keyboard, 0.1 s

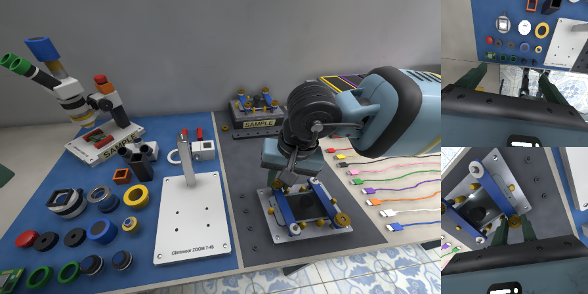R 143 353 227, 0 100 0, -97 -1 22, 27. L -305 148 103, -1 100 1, 100 1 3, 110. Base. Camera 412, 0 71 71, 100 0 0

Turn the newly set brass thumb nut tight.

R> x13
